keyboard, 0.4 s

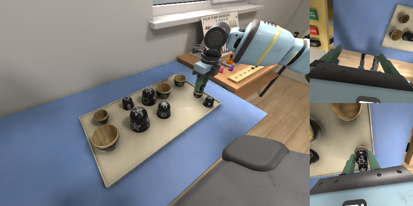R 205 335 440, 0 100 0, 78 0 62, 37. L -327 73 9, 0 100 0, 83 0 56, 110. Base. Head -34 45. Camera 397, 0 71 71, 100 0 0

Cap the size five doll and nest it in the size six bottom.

R> f11 x12
